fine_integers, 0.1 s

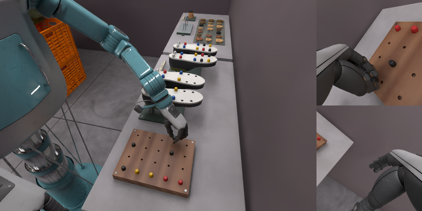R 407 -197 240, 0 0 -100, 100 0 0, 96, tips 15 -12 123, 21 106 124, 4 106 125. L 535 193 36, 0 0 -100, -97 25 0, 7, tips 15 -35 125, 25 -56 126, 7 -57 125. Base. Camera 627 -218 586, -26 68 -68, 94 34 -1
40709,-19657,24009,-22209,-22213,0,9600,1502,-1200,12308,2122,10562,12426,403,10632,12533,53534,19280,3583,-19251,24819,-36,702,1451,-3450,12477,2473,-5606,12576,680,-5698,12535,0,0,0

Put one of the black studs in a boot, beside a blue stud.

40703,-19648,24012,-22211,-22214,0,9600,1500,-1198,12309,2123,10560,12426,403,10630,12534,53411,21267,7533,-19524,24603,-41,0,1558,-4415,12220,2336,-5088,12405,649,-5288,12356,-4,0,-2
